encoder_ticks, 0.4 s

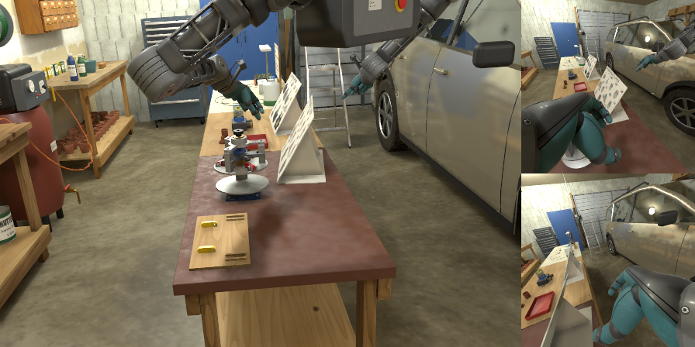R joints 91 93 -146 122 164 59 2, 393 -492 316, 66 15 -73, 23 -97 1, 44, tips 15 6 125, 15 87 126, 7 44 74, -10 41 66. L joints 35 51 -67 119 73 -43 15, 351 33 349, -38 -36 -85, -68 73 0, 46, tips 15 -16 124, 23 -78 125, 6 -78 125, -10 -40 66. Torso joints 658. Base. Camera -783 1052 704, 70 -63 -34, -68 -73 -6
3084,3105,385,3436,3915,2723,2066,44,15,6,125,15,87,126,7,44,74,-10,41,66,2443,2631,1288,3397,2880,1563,2218,46,15,-16,124,23,-78,125,6,-78,125,-10,-40,66,658,0,0,2048

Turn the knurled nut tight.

done
